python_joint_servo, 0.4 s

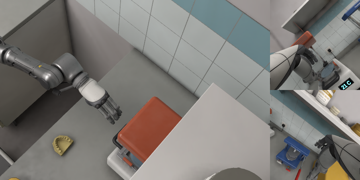R joints 117 44 -68 113 89 -96 94, 548 35 582, 0 0 -100, 100 0 0, 104, tips 9 -10 133, 25 112 135, 7 113 135, -11 113 131. L joints -21 41 30 120 61 -32 -16, 498 606 230, 69 6 -73, -73 9 -68, 38, tips 14 -23 134, 25 -77 135, 6 -77 135, -11 -78 131. Torso joints 892. Camera 758 298 1389, -20 35 -91, 75 65 8
right.servo_j([2.042, 0.768, -1.179, 1.971, 1.548, -1.678, 1.649])
right.gripper.move(0.104)
right.move_thumb(0.009, -0.010, 0.133)
right.move_index(0.025, 0.112, 0.135)
right.move_middle(0.007, 0.113, 0.135)
right.move_ring(-0.011, 0.113, 0.131)
left.servo_j([-0.359, 0.722, 0.522, 2.090, 1.072, -0.554, -0.287])
left.gripper.move(0.038)
left.move_thumb(0.014, -0.023, 0.134)
left.move_index(0.025, -0.077, 0.135)
left.move_middle(0.006, -0.077, 0.135)
left.move_ring(-0.011, -0.078, 0.131)
torso.move(0.892)

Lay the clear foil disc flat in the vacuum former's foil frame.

finish()
